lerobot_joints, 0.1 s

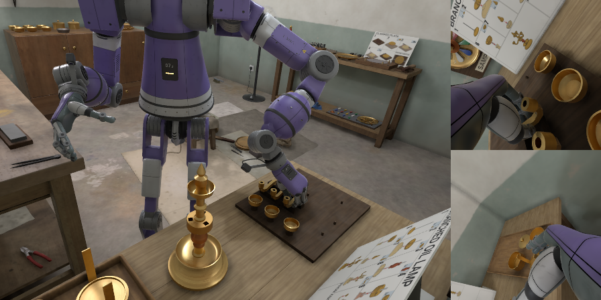R joints -4 10 5 138 32 -62 79, 395 -120 1044, 44 85 -29, 77 -52 -35, 96, tips 15 -12 123, 21 106 124, 4 106 125, -13 107 122. L joints 36 65 -76 107 12 -85 100, 277 419 796, -28 29 -92, -72 -70 0, 5, tips 15 -34 124, 23 -55 125, 7 -54 126, -10 -40 61. Torso joints 524. Base. Camera 1003 184 1365, -87 1 -49, -2 100 7
{"right_j1.pos": -4.2, "right_j2.pos": 9.8, "right_j3.pos": 4.5, "right_j4.pos": 138.2, "right_j5.pos": 31.7, "right_j6.pos": -62.0, "right_j7.pos": 78.9, "right_grip.pos": 100, "right_thumb_x.pos": 15.0, "right_thumb_y.pos": -12.0, "right_thumb_z.pos": 123.1, "right_index_x.pos": 21.1, "right_index_y.pos": 105.6, "right_index_z.pos": 124.2, "right_middle_x.pos": 4.0, "right_middle_y.pos": 106.3, "right_middle_z.pos": 125.3, "right_ring_x.pos": -12.5, "right_ring_y.pos": 106.7, "right_ring_z.pos": 121.6, "left_j1.pos": 35.7, "left_j2.pos": 65.5, "left_j3.pos": -75.9, "left_j4.pos": 106.8, "left_j5.pos": 12.1, "left_j6.pos": -84.5, "left_j7.pos": 100.4, "left_grip.pos": 5, "left_thumb_x.pos": 14.9, "left_thumb_y.pos": -34.4, "left_thumb_z.pos": 124.2, "left_index_x.pos": 23.2, "left_index_y.pos": -54.5, "left_index_z.pos": 125.3, "left_middle_x.pos": 6.9, "left_middle_y.pos": -54.2, "left_middle_z.pos": 125.6, "left_ring_x.pos": -9.8, "left_ring_y.pos": -40.4, "left_ring_z.pos": 61.0, "t1.pos": 523.6, "forward.pos": 0.0, "left.pos": 0.0, "turn_left.pos": 0.0}

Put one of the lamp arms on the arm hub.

{"right_j1.pos": -4.1, "right_j2.pos": 9.8, "right_j3.pos": 4.5, "right_j4.pos": 138.2, "right_j5.pos": 31.8, "right_j6.pos": -62.1, "right_j7.pos": 78.9, "right_grip.pos": 100, "right_thumb_x.pos": 14.9, "right_thumb_y.pos": -12.0, "right_thumb_z.pos": 123.1, "right_index_x.pos": 21.1, "right_index_y.pos": 105.6, "right_index_z.pos": 124.2, "right_middle_x.pos": 3.9, "right_middle_y.pos": 106.3, "right_middle_z.pos": 125.3, "right_ring_x.pos": -12.6, "right_ring_y.pos": 106.7, "right_ring_z.pos": 121.6, "left_j1.pos": 35.7, "left_j2.pos": 65.5, "left_j3.pos": -75.9, "left_j4.pos": 106.8, "left_j5.pos": 12.1, "left_j6.pos": -84.4, "left_j7.pos": 100.4, "left_grip.pos": 0, "left_thumb_x.pos": 17.0, "left_thumb_y.pos": -51.8, "left_thumb_z.pos": 118.5, "left_index_x.pos": 22.0, "left_index_y.pos": -47.0, "left_index_z.pos": 122.4, "left_middle_x.pos": 5.7, "left_middle_y.pos": -44.7, "left_middle_z.pos": 121.3, "left_ring_x.pos": -9.8, "left_ring_y.pos": -40.4, "left_ring_z.pos": 58.5, "t1.pos": 523.6, "forward.pos": 0.1, "left.pos": 0.0, "turn_left.pos": 0.0}
